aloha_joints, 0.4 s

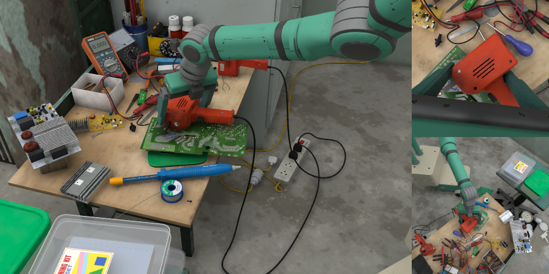R joints -74 -39 115 48 29 -53 34, 184 -704 57, 6 -34 -94, -100 0 -7, 118. Camera 568 198 817, -34 -67 -65, -88 47 -2
[-1.290, -0.687, 2.014, 0.842, 0.508, -0.922, 0.588, 0.92]

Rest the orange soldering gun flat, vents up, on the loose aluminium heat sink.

[-1.168, -0.673, 1.966, 1.105, 0.471, -1.099, 0.607, 0.84]
